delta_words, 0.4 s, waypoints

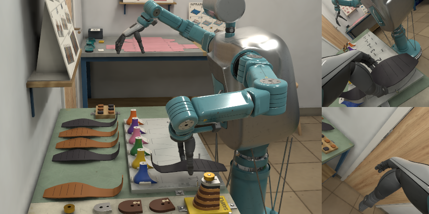R -138 392 1977, 0 100 0, -99 0 -12, 96, tips 15 -12 123, 24 105 124, 6 106 125. L 86 539 1088, 14 99 2, 12 1 -99, 64, tips 15 -5 124, 24 -86 125, 7 -82 126. Base. Camera 602, 1 32 95, 100 -2 0

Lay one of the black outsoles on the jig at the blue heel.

R right 0i500500500m500500500 L left 9 down 18 near 1 cw 1 close 13t500491500i500503500m500505499 B500500500
